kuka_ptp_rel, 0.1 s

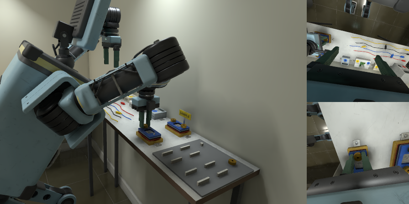R joints -17 144 59 122 115 -70 158, 424 -155 49, -1 0 -100, 100 8 -1, 23. L joints 159 22 -74 100 -50 109 -90, 360 64 283, 0 0 -100, 0 100 0, 110. Torso joints 298. Base. Camera -10 -863 402, 53 80 -29, 84 -54 5

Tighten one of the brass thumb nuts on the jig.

R: PTP_REL {A1 0.03, A2 -0.25, A3 0.03, A4 0.25, A5 0.00, A6 0.21, A7 0.18}
R: GRIP(19.6)
